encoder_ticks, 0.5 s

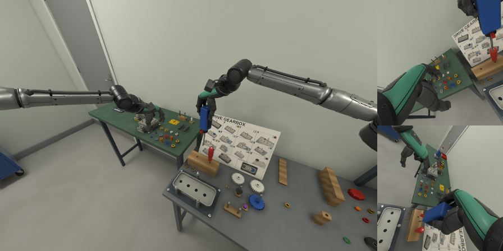R joints 94 40 -85 91 83 -61 16, 556 -72 421, 1 0 -100, 79 62 1, 35, tips 15 21 124, 21 71 125, 5 72 126, -13 69 121, -28 66 109. L joints 114 46 -123 96 83 -35 32, 577 154 353, 8 -3 -100, -90 42 -9, 69, tips 15 -5 124, 24 -89 126, 6 -89 125, -10 -40 66, -21 -39 60. Torso joints 390. Base. Head 0 35. Camera 94 0 704, 81 0 -59, 0 -100 0
3121,2500,1082,3088,2991,1353,2227,35,15,21,124,21,71,125,5,72,126,-13,69,121,-28,66,109,3346,2571,648,3142,2990,1655,2410,69,15,-5,124,24,-89,126,6,-89,125,-10,-40,66,-21,-39,60,390,0,0,2048,2049,2452

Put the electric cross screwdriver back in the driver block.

2988,2357,1105,2795,3136,1426,1768,21,20,69,101,20,43,115,5,57,120,-11,62,119,-27,66,109,3347,2572,648,3143,2990,1654,2410,69,15,-4,124,24,-88,126,6,-89,125,-10,-40,66,-21,-39,60,390,0,0,2048,2050,2451
